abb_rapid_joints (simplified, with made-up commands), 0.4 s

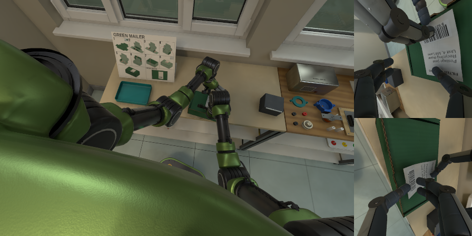R joints -30 10 91 3 -107 23, 528 6 111, 55 7 -84, 83 10 55, 11, tips 0 -14 143, 12 15 147, -12 15 147. L joints -12 30 60 7 -89 -92, 608 -11 128, -16 -71 -68, 20 66 -73, 80, tips 0 49 145, 12 -48 147, -12 -48 147. Torso joints 678. Base. Camera 79 24 910, 35 17 -92, 43 -90 0
T_ROB_R: MoveAbsJ [-29.6,9.9,91.1,2.7,-107.2,23.1], v10, fine, tool0;
T_ROB_R: g_MoveTo 11.3;
T_ROB_R: Set_thumb [0.0,-13.5,143.4];
T_ROB_R: Set_index [11.5,14.9,146.9];
T_ROB_R: Set_middle [-11.5,15.0,146.7];
T_ROB_L: MoveAbsJ [-12.2,30.4,60.0,7.0,-88.7,-92.4], v10, fine, tool0;
T_ROB_L: g_MoveTo 79.7;
T_ROB_L: Set_thumb [0.0,48.9,145.4];
T_ROB_L: Set_index [11.5,-47.9,146.6];
T_ROB_L: Set_middle [-11.5,-47.8,147.0];
Set_torso [678.4];
Set_base [0.0,0.0,0.0];

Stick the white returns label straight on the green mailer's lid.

T_ROB_R: MoveAbsJ [-29.3,10.6,90.0,4.7,-111.7,23.5], v40, fine, tool0;
T_ROB_R: g_MoveTo 14.3;
T_ROB_R: Set_thumb [0.0,-16.3,145.9];
T_ROB_R: Set_index [11.5,14.5,146.9];
T_ROB_R: Set_middle [-11.5,15.1,146.7];
T_ROB_L: MoveAbsJ [-11.8,30.6,57.9,7.5,-87.2,-93.1], v30, fine, tool0;
T_ROB_L: g_MoveTo 107.2;
T_ROB_L: Set_thumb [0.0,75.5,140.5];
T_ROB_L: Set_index [11.5,-48.3,146.6];
T_ROB_L: Set_middle [-11.5,-48.2,147.0];
Set_torso [677.1];
